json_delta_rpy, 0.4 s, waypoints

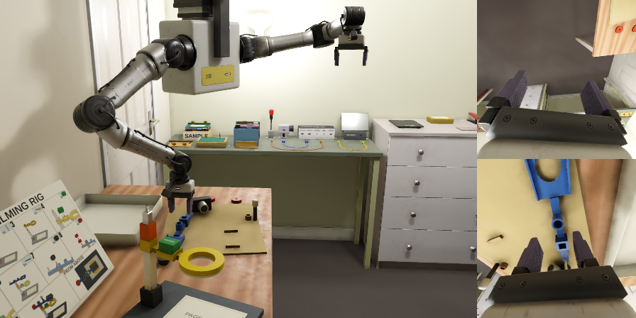R 168 -327 100, 0 0 -100, -88 -47 0, 53. L 522 280 592, 4 -7 -100, -97 -25 -2, 94. Base. Camera 1169 -1335 691, -57 77 -28, 81 59 0

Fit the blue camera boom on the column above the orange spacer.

{"right": {"position": {"x": 1.0, "y": 0.2, "z": 0.0}, "rotation": {"roll": 0.0, "pitch": -0.1, "yaw": 0.0}}, "left": {"position": {"x": 0.6, "y": -0.1, "z": -0.3}, "rotation": {"roll": 0.0, "pitch": -0.1, "yaw": 0.0}}, "base": {"forward": -31.5, "left": 50.5, "turn_left": 0.0}}
